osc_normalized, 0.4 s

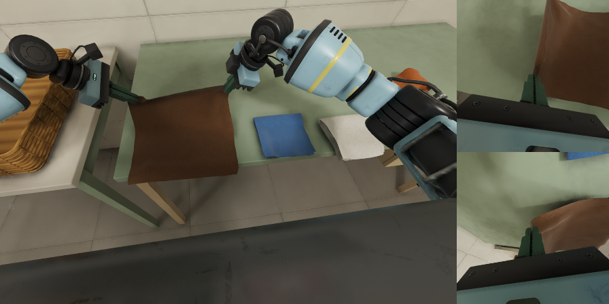R 651 -73 901, 27 42 -87, -95 0 -30, 2. L 647 210 900, 22 -59 -78, -96 -1 -27, 2. Base. Head -8 58. Camera 187 -10 1282, 52 -7 -85, -14 -99 0

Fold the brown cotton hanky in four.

[-0.127, -0.005, -0.016, 0.070, -0.204, 0.000, 1.00, -0.074, -0.005, -0.012, 0.053, -0.207, 0.012, 1.00, 0.000, 0.000, 0.000, 0.000, 0.000]
